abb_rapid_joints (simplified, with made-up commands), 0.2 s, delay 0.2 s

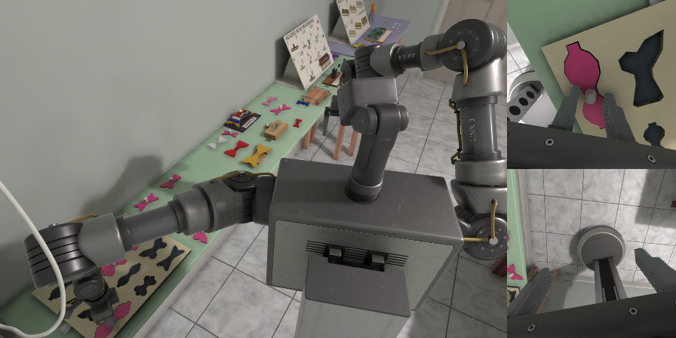R joints 149 -8 -132 98 -29 51 -157, 456 11 1310, 0 0 -100, 0 -100 0, 110. L joints 73 137 -133 107 -35 -2 2, -93 633 945, 0 0 -100, 79 61 0, 32. Torso joints 882. Base. Camera -476 122 1953, 73 14 -66, 19 -98 0
T_ROB_R: MoveAbsJ [148.6,-8.1,-132.3,98.4,-28.6,50.5,-157.2], v10, fine, tool0;
T_ROB_R: g_MoveTo 110.0;
T_ROB_L: MoveAbsJ [73.1,136.9,-132.6,106.9,-34.7,-1.9,1.6], v10, fine, tool0;
T_ROB_L: g_MoveTo 31.8;
Set_torso [881.5];
Set_base [0.0,0.0,0.0];

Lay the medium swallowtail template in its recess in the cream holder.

T_ROB_R: MoveAbsJ [148.5,-8.4,-132.3,98.1,-28.6,50.6,-157.2], v10, fine, tool0;
T_ROB_L: MoveAbsJ [64.3,136.3,-119.8,113.0,-39.7,-0.4,7.7], v300, fine, tool0;
Set_base [-0.2,0.0,0.0];
